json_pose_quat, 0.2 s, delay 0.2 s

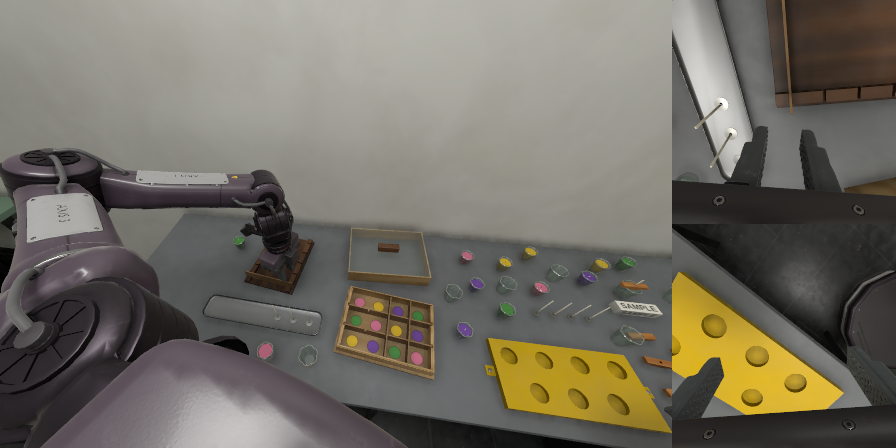R 439 -424 1015, 0 0 -100, -93 36 0, 110. L 366 367 969, -1 0 -100, 99 12 -1, 28. Base. Head 32 46. Camera 123 42 1565, 58 37 -73, 54 -84 0
{"right": {"position": [0.439, -0.424, 1.015], "rotation": [0.001, 0.565, -0.825, 0.001], "gripper": 0.110}, "left": {"position": [0.366, 0.367, 0.969], "rotation": [0.001, -0.664, -0.748, 0.004], "gripper": 0.028}, "base": [0.000, 0.000, 0.000], "head": [0.566, 0.809]}

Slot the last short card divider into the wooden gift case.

{"left": {"position": [0.354, 0.440, 0.963], "rotation": [-0.001, -0.603, -0.798, 0.002]}}
